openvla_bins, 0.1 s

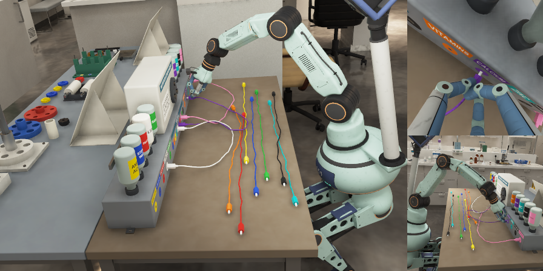R -50 -186 1868, -44 76 47, -5 -55 84, 6, tips 0 -6 145, -11 -6 127, -6 12 148. Base. Camera 767, -9 -88 -47

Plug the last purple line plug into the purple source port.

128 127 129 127 126 120 0 128 128 128 128 128 128 128 128 128 128 128 128
